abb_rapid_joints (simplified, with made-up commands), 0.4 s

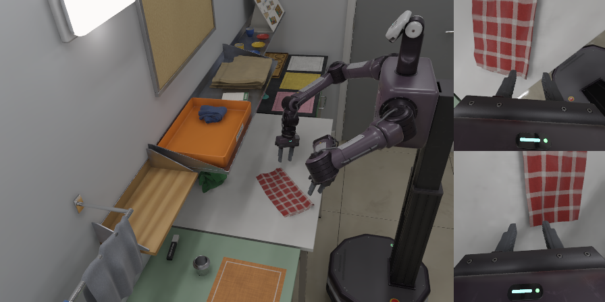R joints 65 34 -88 80 -60 -9 1, 521 -96 72, 8 28 -96, 77 59 23, 46. L joints 70 35 -111 118 -66 -46 120, 349 112 70, 29 2 -96, -72 -65 -24, 46. Torso joints 830. Base. Camera 258 1483 1324, 27 -76 -59, -96 -28 -8
T_ROB_R: MoveAbsJ [65.2,33.9,-88.0,80.2,-59.5,-8.8,1.2], v10, fine, tool0;
T_ROB_R: g_MoveTo 46.2;
T_ROB_L: MoveAbsJ [70.3,35.3,-110.7,118.4,-66.1,-46.4,120.0], v10, fine, tool0;
T_ROB_L: g_MoveTo 45.9;
Set_torso [830.2];
Set_base [0.0,0.0,0.0];

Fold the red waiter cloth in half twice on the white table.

T_ROB_R: MoveAbsJ [65.2,33.8,-88.0,80.3,-59.6,-8.9,1.4], v10, fine, tool0;
T_ROB_R: g_MoveTo 45.7;
T_ROB_L: MoveAbsJ [70.4,35.5,-110.7,118.5,-66.1,-46.4,120.0], v10, fine, tool0;
Set_base [0.1,0.0,0.0];
